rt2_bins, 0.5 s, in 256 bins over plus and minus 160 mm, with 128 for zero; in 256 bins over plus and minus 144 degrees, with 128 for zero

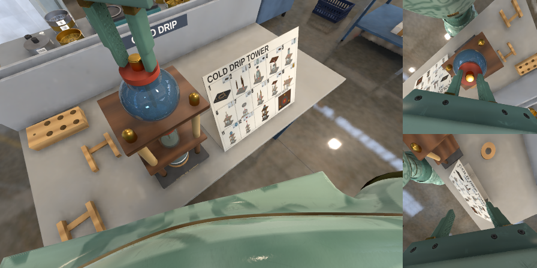R 501 -234 1182, 0 0 -100, 100 4 0, 72. L 364 27 1151, -1 0 -100, 48 88 0, 32. Base. Camera 152 -15 1295, 45 -11 -89, -24 -97 0

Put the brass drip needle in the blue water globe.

0 128 128 128 128 128 128 87 141 151 172 128 128 128 180 128 128 128
